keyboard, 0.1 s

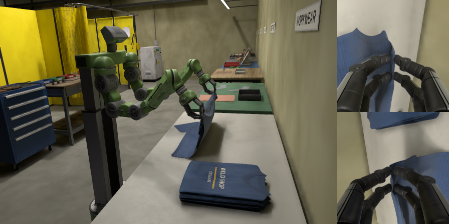R 149 396 1278, 57 81 -16, -77 59 23, 0, tips 18 -8 147, 18 7 146, -18 8 147, -18 -7 148. L 318 396 1850, 57 81 -17, 77 -59 -23, 0, tips 18 6 146, 18 -10 146, -18 -10 146, -18 6 147. Base. Camera 1448, -1 28 96, 100 5 0

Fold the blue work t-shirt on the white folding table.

R> d13 r5 s4 l1 L> d14 r5 s4 l1 x1
